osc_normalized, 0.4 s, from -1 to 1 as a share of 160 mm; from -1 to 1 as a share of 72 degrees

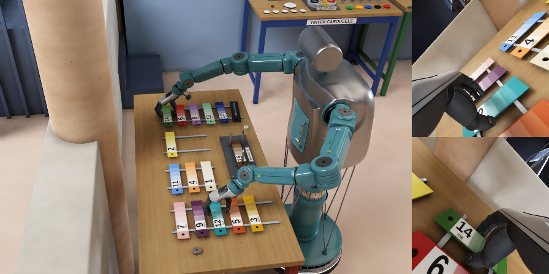R 704 -364 15, 0 0 -100, 100 0 0, 51, tips 15 14 125, 21 79 125, 5 80 125. L 563 357 43, 0 1 -100, -100 1 0, 51, tips 15 -14 125, 21 -80 125, 4 -80 125. Base. Camera 822 1532 1333, -13 -78 -61, -99 15 2

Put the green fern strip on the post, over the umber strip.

[0.000, 0.000, 0.000, 0.000, 0.000, 0.000, 0.42, 0.000, 0.049, -0.002, 0.000, -0.042, -0.003, 0.000, -0.032, 0.000, 0.000, 0.000, 0.000, 0.000, 0.000, 0.000, -0.06, 0.000, 0.000, 0.000, 0.000, 0.000, 0.000, 0.000, 0.000, 0.000, 0.000, 0.000, 0.000]
